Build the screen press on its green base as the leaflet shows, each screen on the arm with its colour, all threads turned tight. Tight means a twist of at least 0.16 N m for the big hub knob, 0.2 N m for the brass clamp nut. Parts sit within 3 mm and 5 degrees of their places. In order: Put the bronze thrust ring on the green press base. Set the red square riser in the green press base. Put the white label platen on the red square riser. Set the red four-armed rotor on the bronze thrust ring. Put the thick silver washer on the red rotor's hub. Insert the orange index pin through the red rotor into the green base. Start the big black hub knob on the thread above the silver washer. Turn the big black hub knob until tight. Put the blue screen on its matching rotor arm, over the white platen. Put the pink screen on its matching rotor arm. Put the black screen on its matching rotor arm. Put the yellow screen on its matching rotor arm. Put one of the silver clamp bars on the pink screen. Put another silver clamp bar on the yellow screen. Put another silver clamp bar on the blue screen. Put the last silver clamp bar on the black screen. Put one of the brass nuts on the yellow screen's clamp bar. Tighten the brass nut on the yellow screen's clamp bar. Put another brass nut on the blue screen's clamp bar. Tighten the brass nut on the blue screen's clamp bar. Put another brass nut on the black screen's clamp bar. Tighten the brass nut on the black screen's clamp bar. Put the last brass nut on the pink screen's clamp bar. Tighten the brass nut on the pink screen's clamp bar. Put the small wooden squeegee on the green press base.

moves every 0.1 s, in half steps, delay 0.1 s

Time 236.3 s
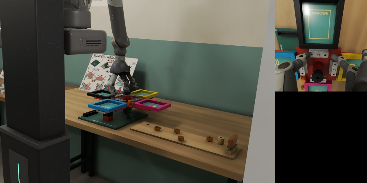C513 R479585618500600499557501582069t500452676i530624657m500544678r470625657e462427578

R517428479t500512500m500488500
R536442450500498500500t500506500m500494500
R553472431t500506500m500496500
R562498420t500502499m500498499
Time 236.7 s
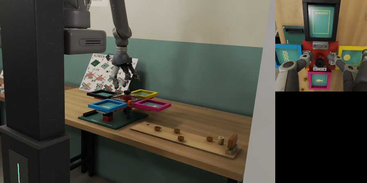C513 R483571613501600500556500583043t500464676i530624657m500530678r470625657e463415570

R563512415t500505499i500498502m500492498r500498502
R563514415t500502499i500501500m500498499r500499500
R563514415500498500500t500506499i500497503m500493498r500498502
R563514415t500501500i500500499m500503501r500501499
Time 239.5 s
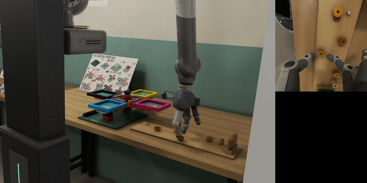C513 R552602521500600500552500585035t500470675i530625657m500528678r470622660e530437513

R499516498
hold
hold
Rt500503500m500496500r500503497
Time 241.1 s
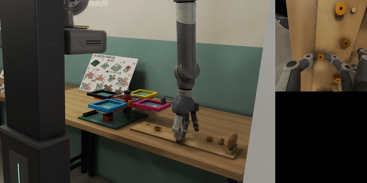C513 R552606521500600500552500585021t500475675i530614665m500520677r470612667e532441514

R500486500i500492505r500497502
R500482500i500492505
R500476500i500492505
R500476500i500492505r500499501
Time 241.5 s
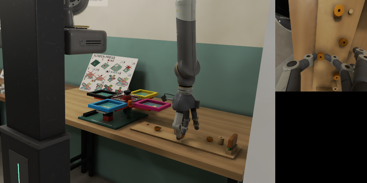C513 R553603521500600500552500585021t500475675i530605671m500520677r470608670e531438514

R500486500
hold
hold
R501464502500484500500
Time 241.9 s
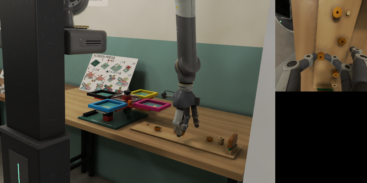C513 R553600521500600500552500585021t500475675i530598675m500520677r470606671e530435513

R496426507500468500500
R484412525500458500500
R473422550498450501500
R463444575498444501500
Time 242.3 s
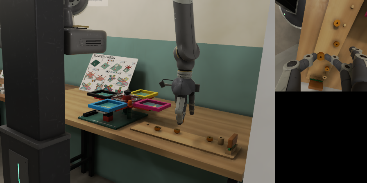C513 R550585525501600500529499596021t500475675i530598676m500520677r470606672e524424511

R455468588498444501500
R451480596501446502500
R451484596501446502500
R451486596500446500500
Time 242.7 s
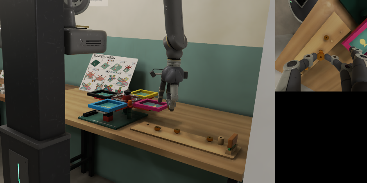C513 R540578545500600500486500599021t500475675i530598676m500520677r470606672e516416521

R449488596500446500500
R449486596500446500500
R451486596500446500500
R451486596500446500500
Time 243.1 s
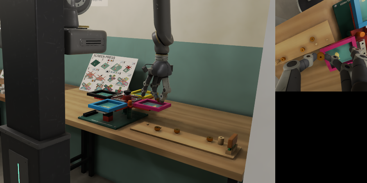C513 R529575566501600500446500584021t500475675i530598676m500520677r470606672e510415532

R451486596501446502500
R453486597501446502500
R452486593502446499500
R450486594502446499500
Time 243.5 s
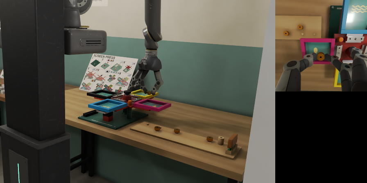C513 R518572587500600500416500555021t500475675i530598676m500520677r470606672e505416541

R451486596500446500500
R451488596500446500500
R451494596502446499500
R454514586502446499500
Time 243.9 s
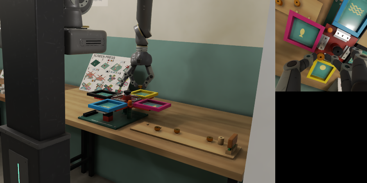C513 R506569608500600500401500515021t500475675i530598676m500520677r470606672e502419549

R462536571500450500500
R479550543500464500500
R494546514502478499500
R500526500
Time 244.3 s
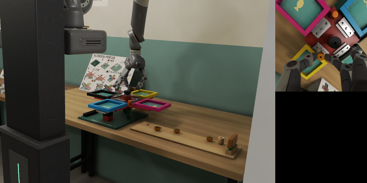C513 R500578621500600499402500482021t500475675i530598676m500520677r470606672e501430559

R499508498
R500500500502500499500
hold
hold
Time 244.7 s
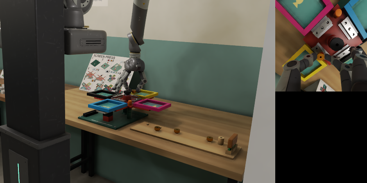C513 R499580621501600501402501480021t500475675i530598676m500520677r470606672e502432560

R501502498
R501506498499500502500
R500508500
R500510500
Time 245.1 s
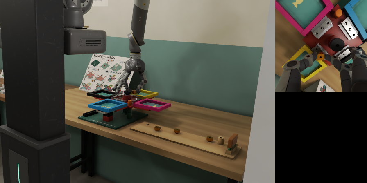C513 R500581620500600500402500480021t500475675i530598676m500520677r470606672e502433560

R499512498
R500512500
R500508500
R500500500
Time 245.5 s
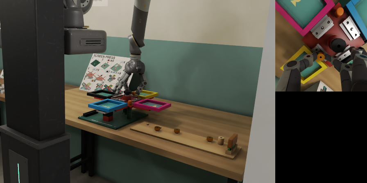C513 R500583621500600500402500480021t500476675i530598676m500520677r470606672e503435561

hold
hold
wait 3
R500500500500544500500
R500500500500590500500
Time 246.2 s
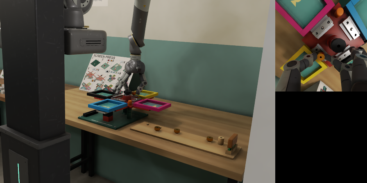C513 R500583621499600500402499480021t500476675i530598676m500520677r470606672e503435561

R500500500500606500500
R500500500500606500500
R500500500498606501500
R500502500498606501500
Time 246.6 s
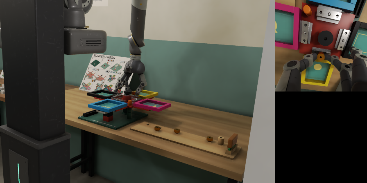C513 R500583621500600501415499552021t500476675i530598676m500520677r470606672e496432564

R500502500500606500500
R500500500500606500500t500508497m500488496
R502500499500606500500t500503499m500496499r500501500
R502502499500598500500t500499500m500501500
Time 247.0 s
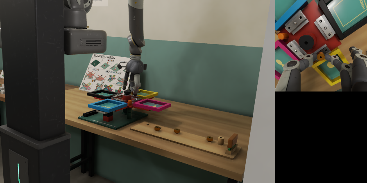C513 R500583621499600500480499598021t500476675i530598676m500520678r470606672e489430569

R500500500500560500500t500498500m500502500
Rt500498500m500502500r500500501
Rt500498500r500500501
Rr500499501
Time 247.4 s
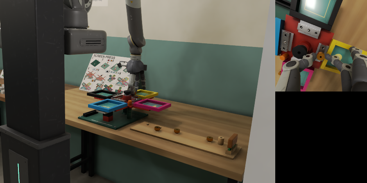C513 R500583621500600501528499596026t500474675i530598676m500523678r470607671e484429571

hold
hold
R498486501499458498500t500498500
R496474501498414499500i500527481r500517487
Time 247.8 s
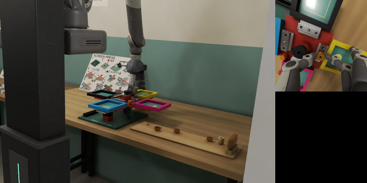C513 R500583621500600501527500596027t500473675i530598676m500523678r470606672e484429571

R500480500499400498500t500503500i500525483m500495499
R500494500500400500500t500507498i500513491m500489496r500510492
R500500500500402500500t500499500i500507494m500499500r500507494
R500500500500400500500t500503499i500502498m500496499r500502498
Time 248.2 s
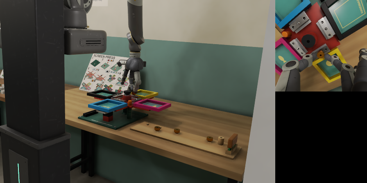C513 R499579621500600500457500590021t500474675i530620661m500518677r470620661e490428567

R498500499500400500500t500500501i500505496m500506502r500504497
R499500496500402500500t500501500i500501499m500499500r500500499
R499500498500402500500t500500501i500502498m500505501r500502498
R499500498500400500500t500500501i500501499m500503501
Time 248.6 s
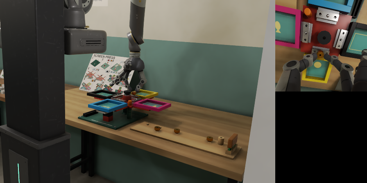C513 R499579621500600500406500534020t500475675i530624658m500519677r470623658e497430563

R499502498500400500500
R501504496500402500500t500502501m500497501
R501504498500402500500t500504500m500496500
R501504498500408500500t500505500m500495500
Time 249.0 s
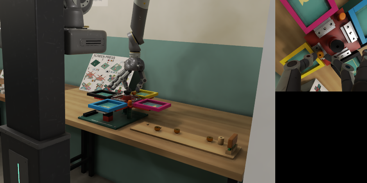C513 R499579620500600501409500459022t500476676i530625657m500521678r470625656e503433559

R500502500500442500500t500499500m500495500
Rt500499500m500495500
Rt500501500m500499500
R500502500t500506498i500497503m500494497r500497503
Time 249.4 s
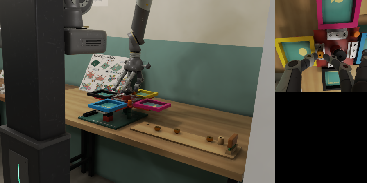C513 R499580620500600500436500423015t500477676i530625657m500515678r470625656e506435557

R500502500500508500500i500494505r500494505
R500502500500544500500t500506499i500494505r500493506e474488518
R498502501500584500500t500505499i500495504m500495498r500493506
R499502502500604500500t500504499i500494505m500495498r500492506
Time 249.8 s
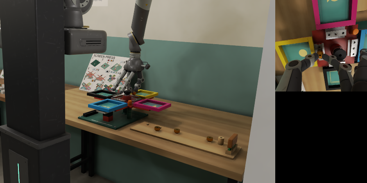C513 R499580620500600501425500433008t500481675i530620661m500513676r470620661e504433558

R501504502500610500500t500504499i500493505m500494498
R502504501500612500500t500504499i500494504m500493498r500495503
R501504502498614501500i500495503m500491497r500494504
R502504501498616501500t500504498i500494504m500490496r500493504
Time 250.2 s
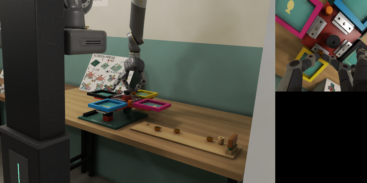C513 R499579621501600501400500509005t500484674i530612667m500512676r470612667e496430563

R502504501500616500500t500505498i500492505m500489496r500492505
R502504499500616500500t500506498i500492505m500488495r500493504
R503504497500618500500i500494503m500487495r500493504
R503504497500616500500t500507497i500495503m500486494r500494503
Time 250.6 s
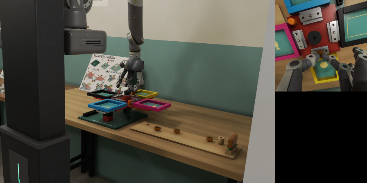C513 R499579621500600500444500583005t500484674i530604672m500512677r470603672e489428567

R501504498500616500500i500495502r500495502
R501504496500616500500i500495502r500496502
R501504496498616501500
R501504496498616501500i500497501r500498501
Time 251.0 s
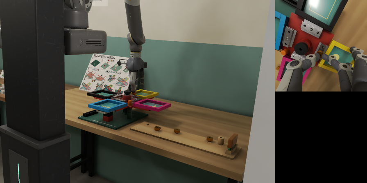C513 R500579622500600500529500596005t500484674i530598675m500512677r470597675e480427571

R498504494500616500500
R498504494500616500500
R496504495498616501500
R496504495498616501500
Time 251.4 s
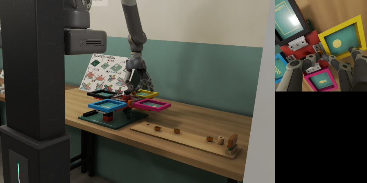C513 R501579621500600500592500538005t500484674i530595676m500512677r470595676e472427575

R494504495498616501500
R494504495498616501500
R495504497500616500500
R493504498500616500500
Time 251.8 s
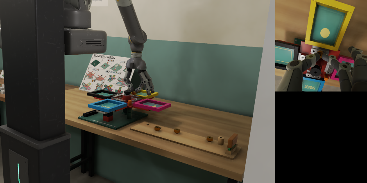C513 R501580620499600500588500452005t500484674i530595676m500512677r470595676e462429580

R494504500500616500500
R494504500498616501500
R494504502498616501500
R494504502500616500500
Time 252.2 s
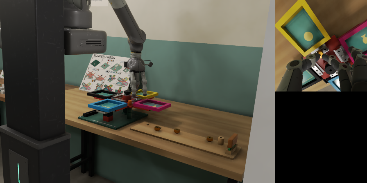C513 R500580620500600500519500402005t500484674i530595676m500512677r470595676e450434583

R495504504500616500500
R497504503500614500500t500505498i500504498m500490495r500504498
R497504503500612500500t500499500i500514493m500499499r500516491
R499504502500582500500t500493501i500523487m500508501r500517491e453540511
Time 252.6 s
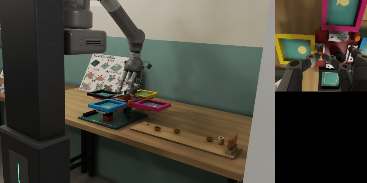C513 R499580620500600500436500423005t500484674i530595676m500512677r470595676e438440587

R501504502500536500500t500491502i500518489m500511502r500521487
Rt500490502i500515488r500517488
Rt500491503i500510492m500505501
Rt500493502r500505495
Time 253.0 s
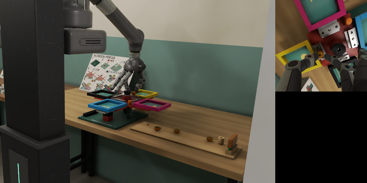C513 R499580620500600500413500451020t500478675i530618662m500521678r470620662e432446588

hold
R498498501500490500500t500501500r500503497
R500496500500450500500t500503499r500503497
R501494498500408500500r500503497
